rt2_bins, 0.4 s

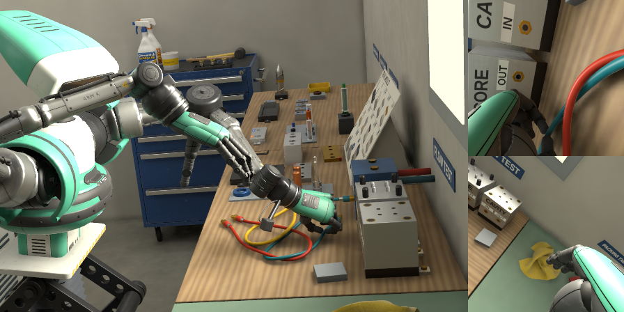R 437 -263 1142, 0 0 -100, 100 0 0, 96, tips 15 -12 123, 21 106 124, 4 106 125, -13 107 122, -28 104 102. L 627 119 861, 17 57 -80, -96 28 -1, 0, tips 18 -36 107, 19 -54 109, 7 -44 66, -10 -41 59, -21 -40 54. Base. Camera 644 -1457 1537, -13 95 -28, 99 11 -10

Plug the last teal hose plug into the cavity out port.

0 128 128 128 128 128 128 0 128 128 128 128 128 128 128 128 128 128 128 128 128 128 128 123 96 125 128 128 123 255 128 128 128 128 128 128 128 128 127 127 126 127 128 128 128 128 128 128
